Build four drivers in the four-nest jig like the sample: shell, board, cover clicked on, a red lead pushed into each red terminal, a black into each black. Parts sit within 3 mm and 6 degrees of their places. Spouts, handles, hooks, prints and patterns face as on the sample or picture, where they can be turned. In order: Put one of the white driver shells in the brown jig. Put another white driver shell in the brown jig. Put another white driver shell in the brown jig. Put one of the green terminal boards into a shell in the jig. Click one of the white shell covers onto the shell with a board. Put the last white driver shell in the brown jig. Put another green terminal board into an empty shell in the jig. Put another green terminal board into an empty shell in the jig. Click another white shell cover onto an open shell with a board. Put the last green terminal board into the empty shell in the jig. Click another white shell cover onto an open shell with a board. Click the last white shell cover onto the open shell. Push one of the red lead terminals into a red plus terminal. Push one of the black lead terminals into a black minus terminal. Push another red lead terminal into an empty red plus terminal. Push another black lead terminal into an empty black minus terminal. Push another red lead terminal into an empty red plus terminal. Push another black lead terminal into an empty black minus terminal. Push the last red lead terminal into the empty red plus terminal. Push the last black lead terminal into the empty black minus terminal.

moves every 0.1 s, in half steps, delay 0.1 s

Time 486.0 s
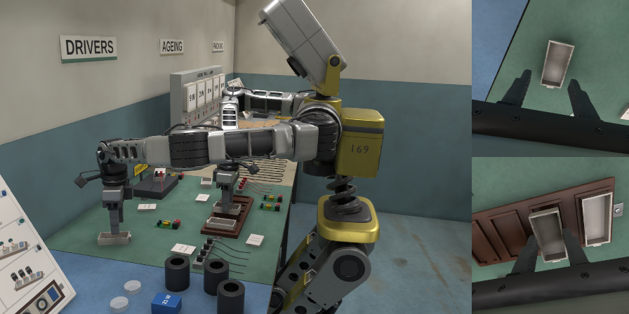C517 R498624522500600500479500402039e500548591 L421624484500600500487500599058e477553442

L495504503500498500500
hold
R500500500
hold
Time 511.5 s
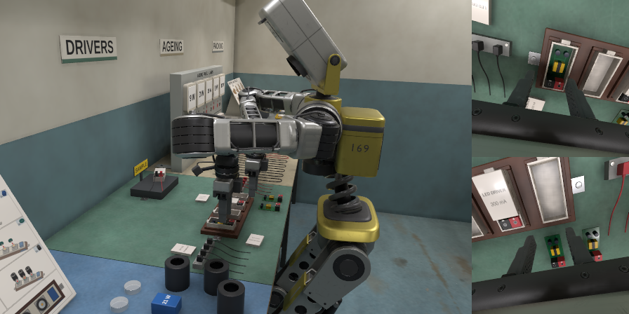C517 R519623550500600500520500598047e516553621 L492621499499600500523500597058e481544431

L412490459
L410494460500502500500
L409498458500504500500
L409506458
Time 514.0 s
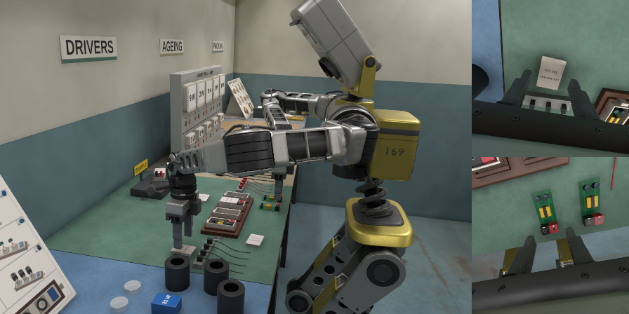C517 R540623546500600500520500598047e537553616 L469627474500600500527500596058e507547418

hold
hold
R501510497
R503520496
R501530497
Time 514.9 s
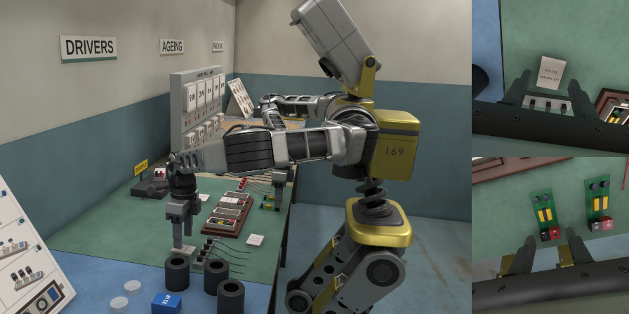C517 R540630545500600500520500598047e536558615 L469627474500600500527500596058e507547418

hold
hold
R500500500500500500478
hold
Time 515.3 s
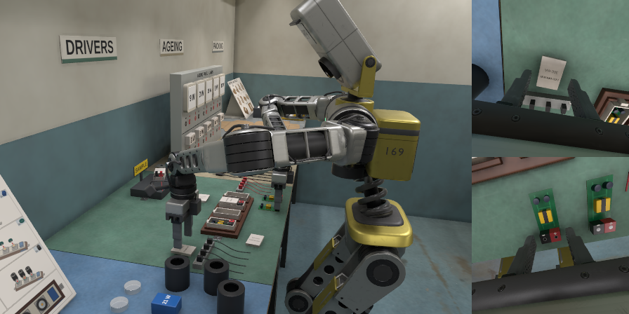C517 R540631545500600500520500598042e536558615 L469627474500600500527500596058e507547418

hold
hold
R500494500
R500482500500500500493
R495466503500500500504
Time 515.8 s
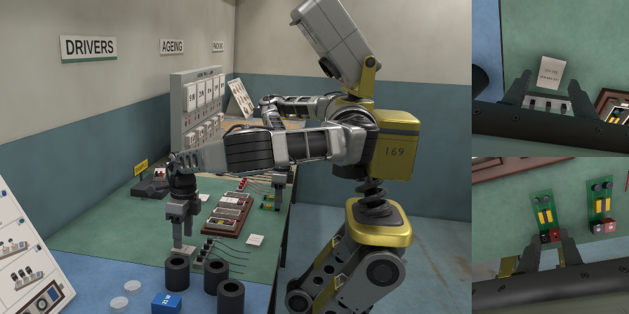C517 R540630545500600500520500598030e536557615 L469627474500600500527500596058e507547418

R485452506
R466450512500502500500
R443456520e514460517 Le500502500
R427472526
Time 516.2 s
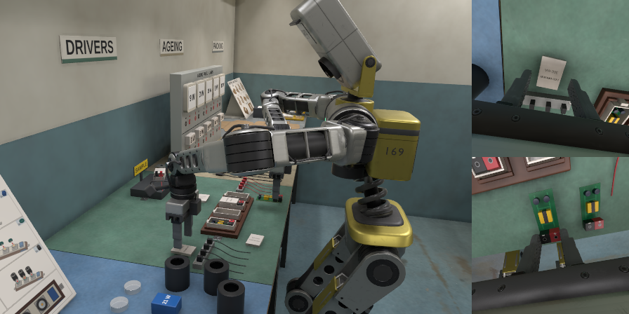C517 R535620547500600500520500598030e539550618 L469627474500600500527500596058e507547418

R424488528
R427502526
R431506524
R445508521501502502500
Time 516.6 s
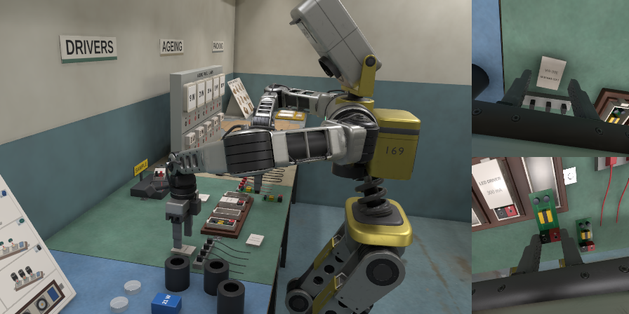C517 R519618553500600500520500598030e540549620 L469627474500600500527500596058e507547418

R465506515
R481504506
R492502502
hold
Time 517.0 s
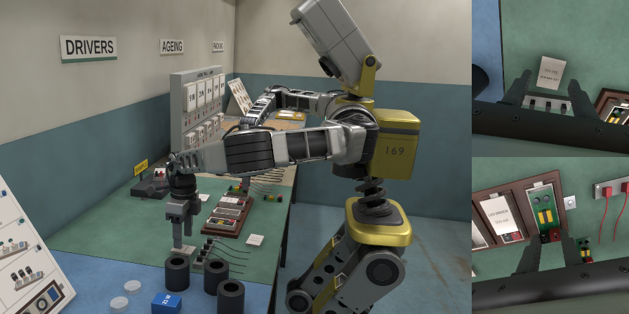C517 R512619555500600500521500598030e540549620 L469627474500600500527500596058e507547418

hold
R500506500 L500508500
R501510497499498503500 L503518501
R501512497 L503526501
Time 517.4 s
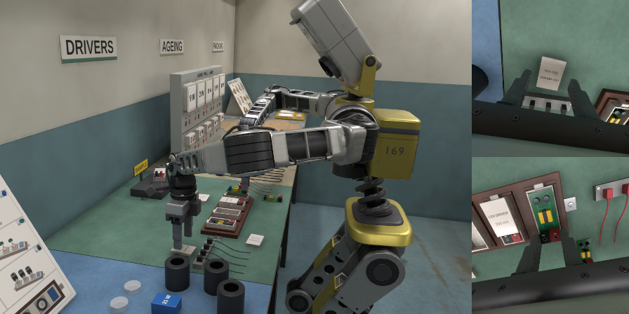C517 R512621555499600500521500598030e540550620 L469629474500600500527500596058e507548418

R500510500 L502528499
R500512500 L500522500
R500514500 L500514500
R500516500 L500506500
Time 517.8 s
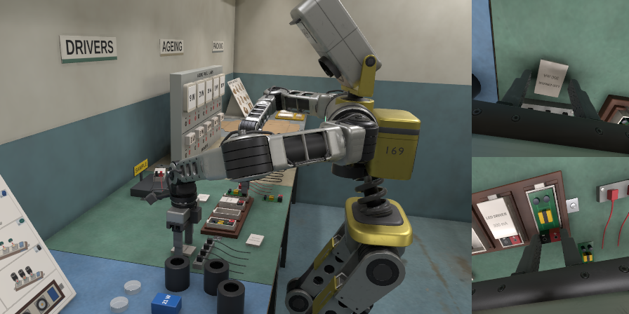C517 R512623555498600500520500598030e540551620 L469633474500600500527500596058e506550419

R500516500
R500514500
R500508500
R500504500
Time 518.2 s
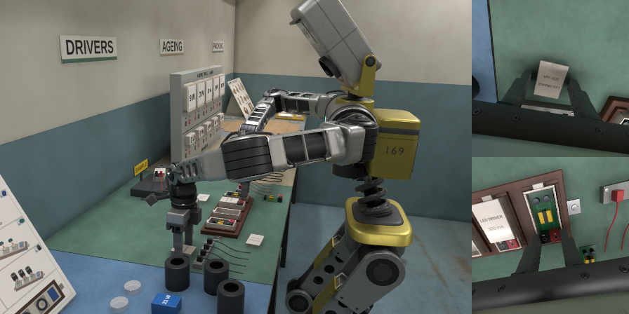C517 R512626555498600500520501598030e540553620 L469634474500600500527500596058e506551419

hold
hold
hold
R500500500500500500517 L500500500500500500471
hold
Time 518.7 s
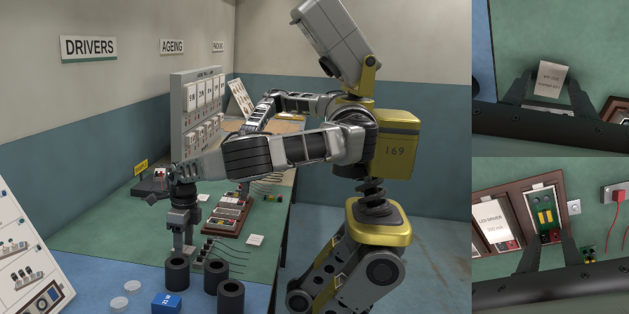C517 R512626555498600500520501598038e540553619 L469634474500600500527500596056e506551419

hold
hold
R500492500 L500494500
R500480500 L500482500
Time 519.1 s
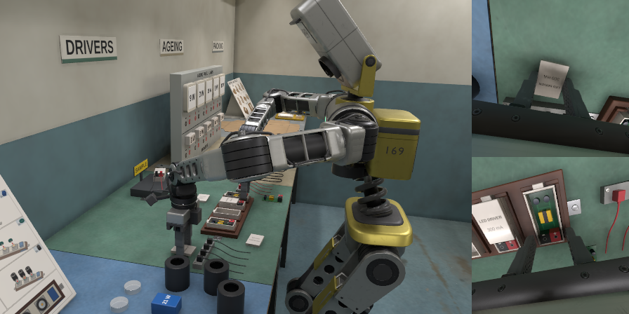C517 R512626555498600500520501598047e540553620 L469633474500600500527500596039e506550419

R505476502e502480504 L501466502500506500500
R519484506501500497500 L503452505500516500500e504472495
R541490512499500494500 L508450511500536500500
R566490521497500490500 L514456522500560500500
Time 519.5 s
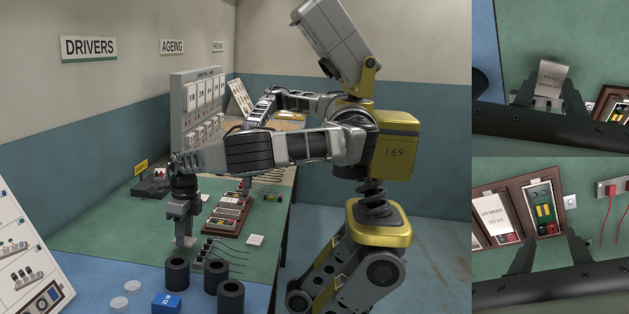C517 R516622556500600500520500598047e542550622 L470625475500600500540500592039e507546418

R584492525498500488500 L519470526500574500500
R589496526498500488500 L520486528499578498500
R586506524498500488500 L520494528500580500500
R580516522499502489500e543504529 L519496526500580500500e491494516
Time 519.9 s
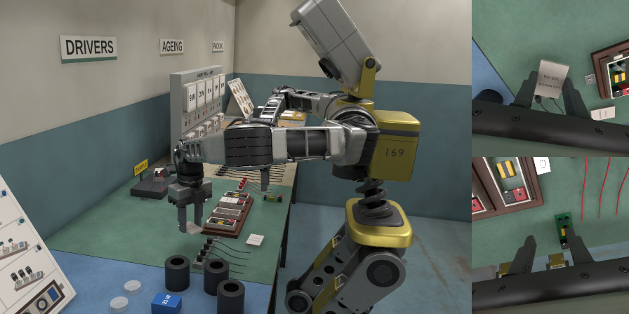C517 R535621562509600498520501598047e552551630 L474620481500600500583500556039e506545419

R564520518500502491500 L519496526500578500500e491492516
R543516513499500494500 L519498526500578500500e491496516
R523510508 L519500526500580500500e491502516
R508504502 L520500528500580500500e490500519
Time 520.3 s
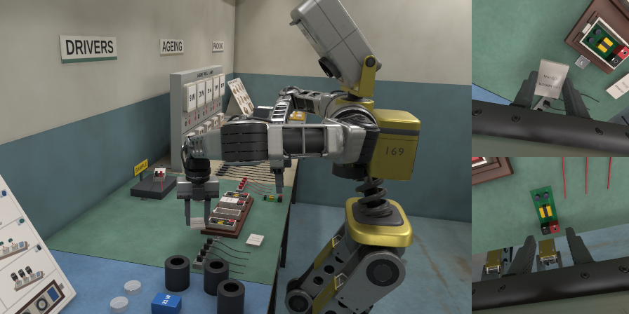C517 R545625565513599497521500598047e558552633 L478620487500600500600500500039e504544423

L519500526500578500500e492498515
L519500526500578500500e492498515
L519500526500580500500e492498518
L517500527500580500500
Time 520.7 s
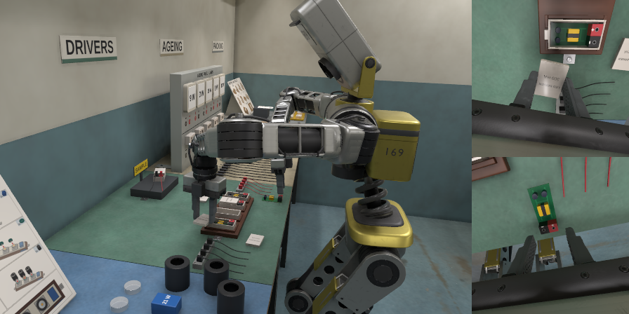C517 R545625565513599497521500598047e558552633 L482620493500600500583500445039e502544427

L520504528500578500500
R500500500 L520504528500578500500
L519504526500580500500
L519506526500580500500e492500518
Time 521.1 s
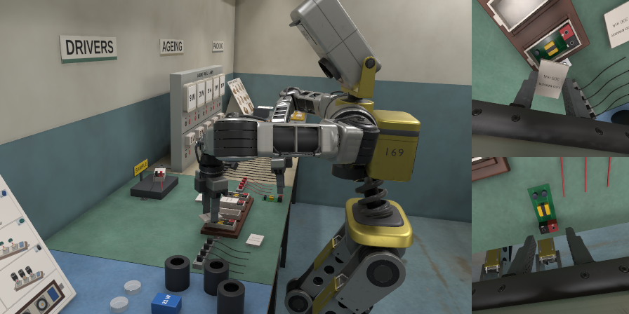C517 R545625565513599497521500598047e558552633 L486620498500600500539500408039e500545431

L519506526500576500500e491498525
L518506524500570500500e492498523
L513504520500558500500
L508504514502540499500
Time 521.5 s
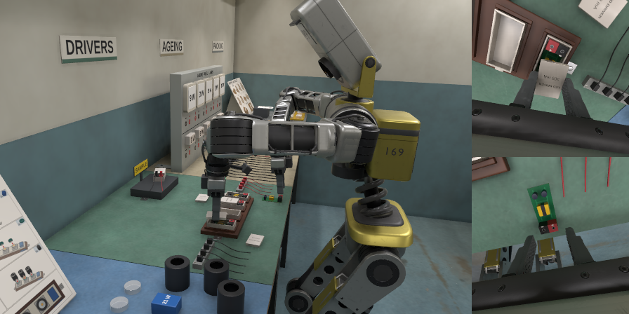C517 R545625565513599497521500598047e558552633 L490621504499600500488500401039e499544435

L504504507502520499500
L501502502500508500500
hold
hold
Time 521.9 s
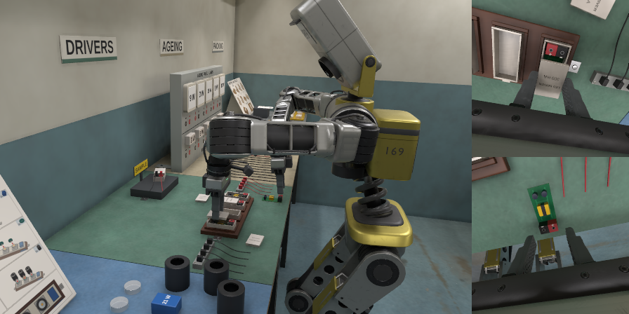C517 R545625565513599497521500598047e558552633 L491622504500600500478500402039e498545436

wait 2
R499508498 L500508500
R501516497 L503514501
R501522497 L503514501501498502500
R500526500 L500510500
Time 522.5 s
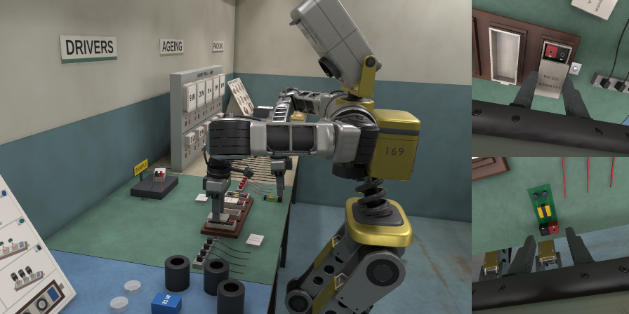C517 R545628564513599497521500598047e557553632 L491624505499600500479500402039e498546436

R500520500 L500510500
R500512500 L500512500
L500514500
R500502500 L500520500
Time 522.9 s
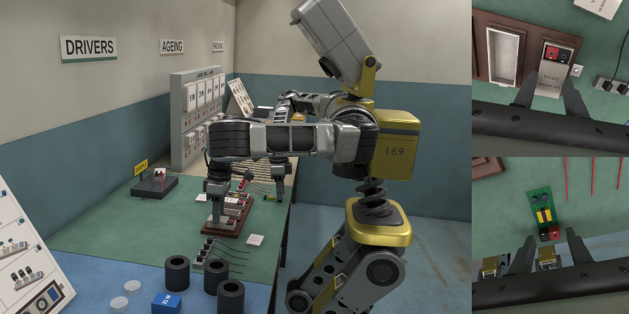C517 R545631564513599497521500598047e557555632 L491626505499600500479500402039e498547436

L500524500
L500528500
hold
hold
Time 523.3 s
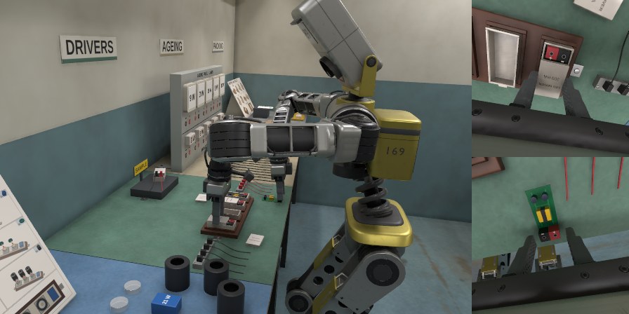C517 R545631564513599497521500598047e557555632 L491626505499600500479500402039e498547437

hold
hold
hold
R494500501
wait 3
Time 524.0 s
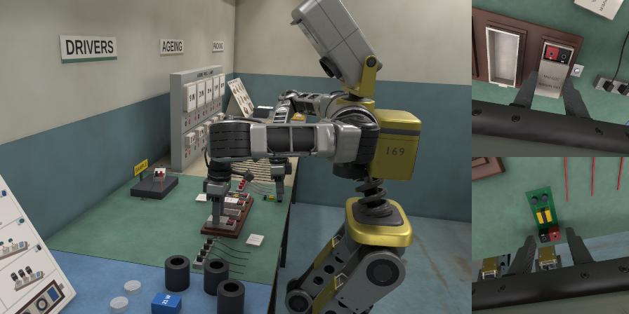C517 R545631564513599497521500598047e557555632 L491626505499600500480500402039e498547437

R497500499499498498478 L502516499
L501506497
R498500501500500500500 L502502499
L502502499500502500519
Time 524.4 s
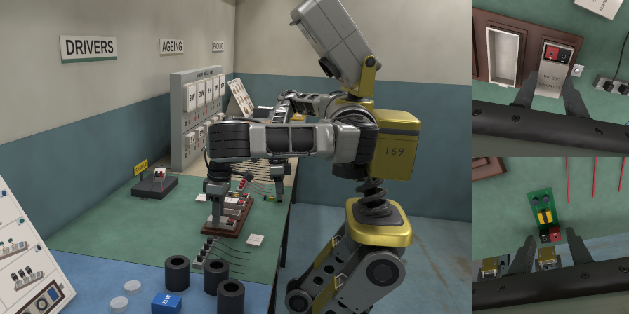C517 R544631564514599497520500598047e557555632 L491626505499600501480500402039e498547436

L500500500
L500500500500500500500
hold
R500498500 L500498500
R500488500500500500493 L500488500
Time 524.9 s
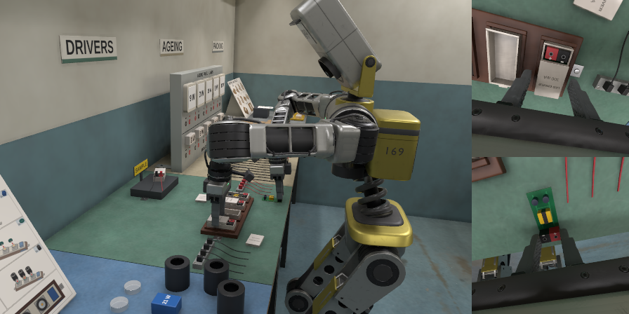C517 R545631564513599497521500598030e557555632 L491626505499600500479500402058e498547436

R499474498500500500504 L499476498500498500500
R493460490 L502474492500490500500
R482450480 L508478485500478500500e507482483
R465446460 L512484471500458500500e512484471
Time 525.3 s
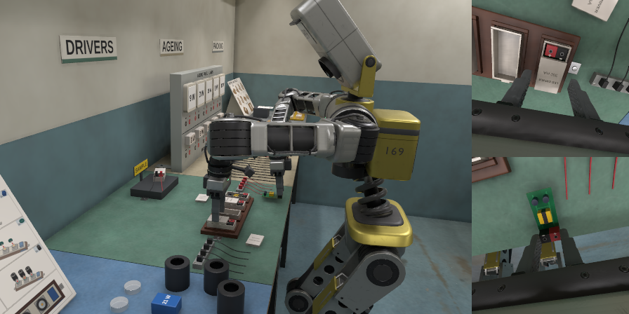C517 R543624563513599497521500598030e555551631 L491621503499600500484500401058e499544434

R450448445 L518490458499438498500e516492462
R442462436 L521494450499428498500e521496450
R441480437 L521496450500428500500e523498454
R441494437 L522500452500428500500e524500453
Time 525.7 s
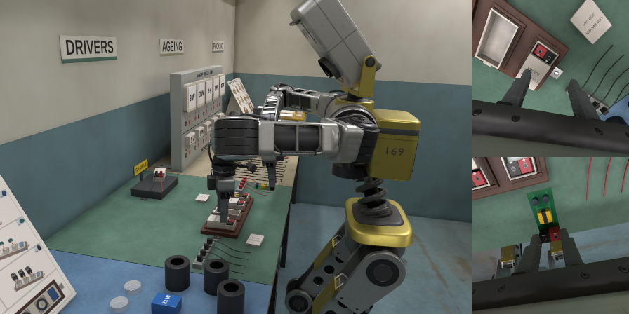C517 R533615551514599497520500598030e541547620 L495619494499600500529500404058e503543425

R442498436 L522500452499428498500
R442500436 L522502452499428498500
R443504437 L522506452500428500500
R442508438 L519508456500432500500
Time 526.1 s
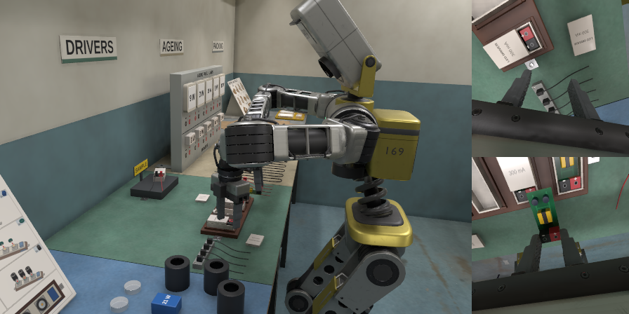C517 R520614537514599497521500598030e529548606 L500619484500600500574500432058e509544414

R442512438 L517508459502440499500
R445516441 L513506470500456500500
R453520448499502503500 L508504482500472500500
R467518464 L503502494499488498500
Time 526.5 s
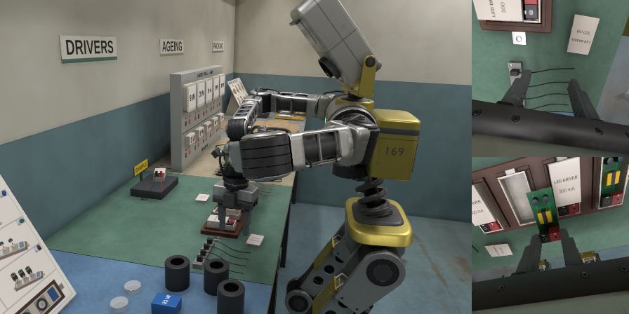C517 R509617524514599497521500598030e523551592 L503621477499600500594500466058e515546408

R479514477
R488508491 L500500500500500500500
hold
R500500500 L500500500
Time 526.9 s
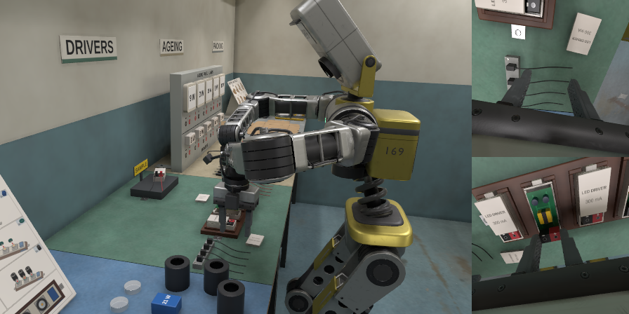C517 R504619520513599497521500598030e522552589 L503621476500600500595500469058e515546407

hold
hold
hold
R503500501
hold
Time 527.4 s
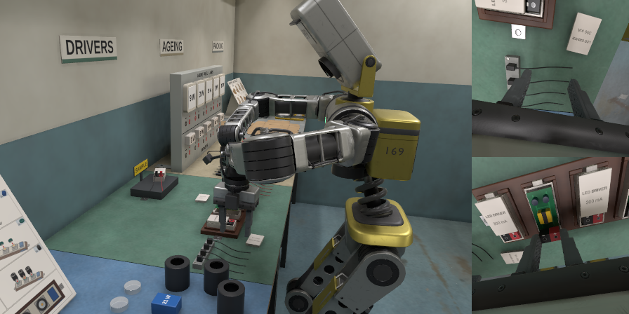C517 R505619520513599497521501598030e522552589 L503621476500600500595500469058e515546407

hold
hold
R499504498
R498510496
R499512498
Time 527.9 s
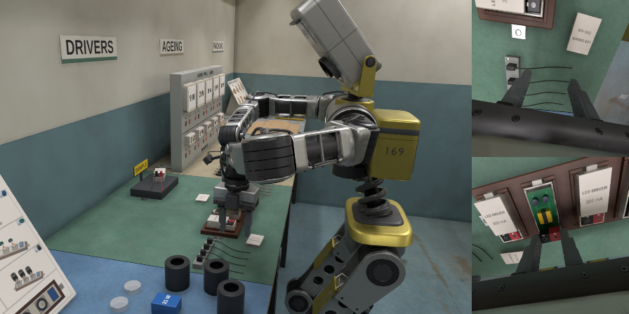C517 R505620520513599497521500598030e522553589 L503621476500600500595500469058e515546408

R500510500
R500510500
R500514500
R499516498
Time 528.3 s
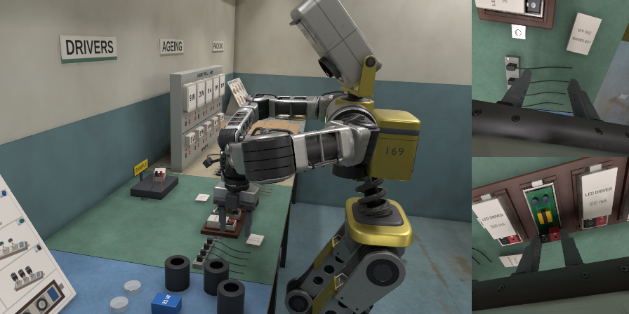C517 R505623520513599497521501598030e522554588 L503621476500600500595500469058e515546408

R500516500
R500512500
R500508500
R500504500
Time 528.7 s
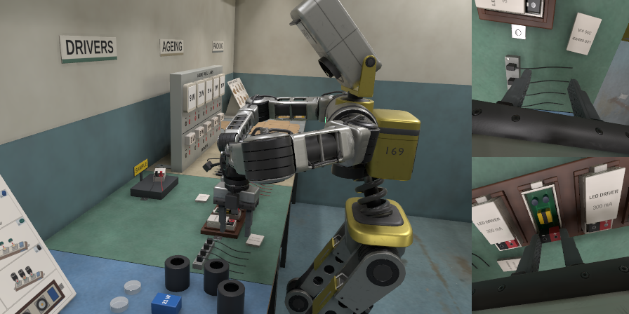C517 R505626520513599497521500598030e522556588 L503621476500600500595500469058e515546408

R500502500
hold
hold
R500500500500500500517
hold
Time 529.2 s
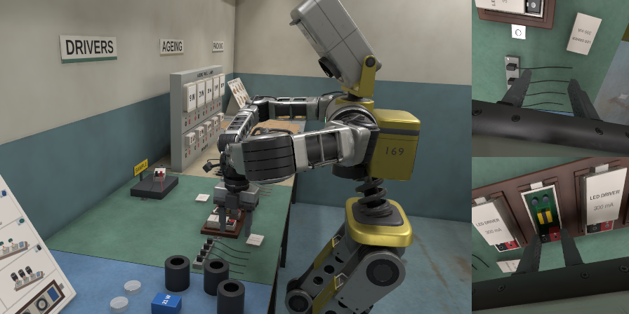C517 R505626520513599497521500598035e522556588 L503621476500600500595500469058e515546408

hold
hold
R500492500
R500480500
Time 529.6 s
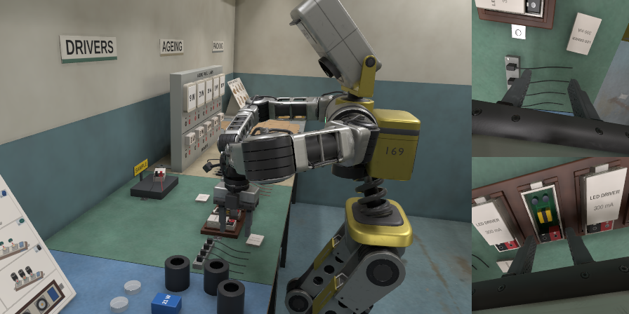C517 R505625520513599497521500598047e522556588 L503621476500600500595500469058e515546408

R496474505500494500500 L508504507e492494511
R491478516500484500500 L519512519
R478482535501464502511 L538520536
R462484555500440504500 L560524556
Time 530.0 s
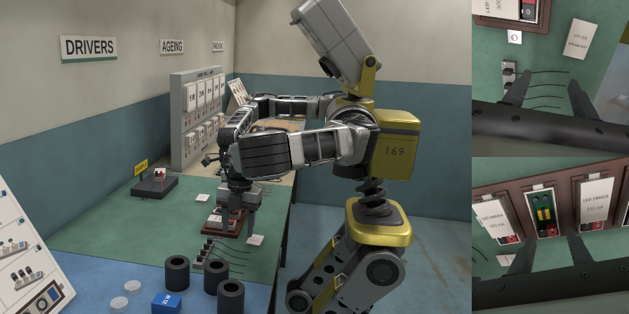C517 R502621523513599499508500600057e522553590 L508623480500600500595500469058e512547411

R450486568499426507500 L563522557
R447490574499422507500 L545518541
R449494573498420505500 L526510522
R450498571497418506500
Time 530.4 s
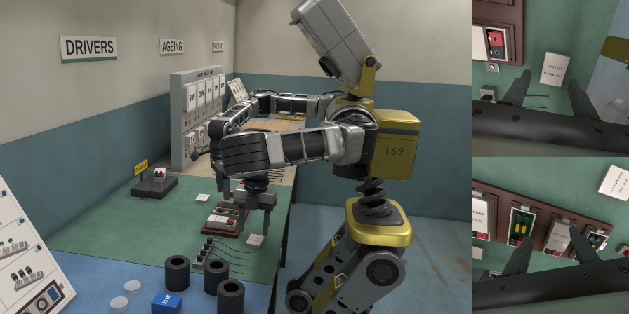C517 R491618538507600503454500589058e525551597 L517627489500600500595500469058e504550422

R450510571496418505500
R449526569496420505500
R450536568496422505500
R455534563493426504500
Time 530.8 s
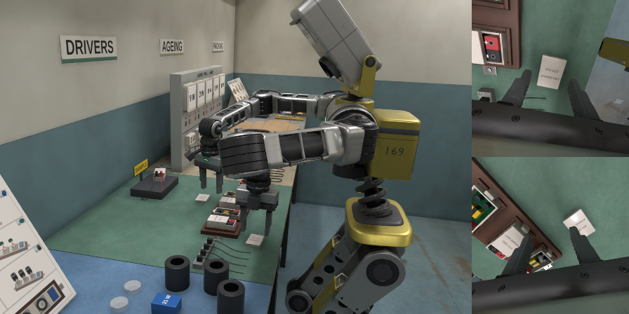C517 R480623553502600502412500548058e528553604 L518627489500600500595500469058e504550422

R464528551495440503500
R475518534496460502500
R486510517498478501500
hold
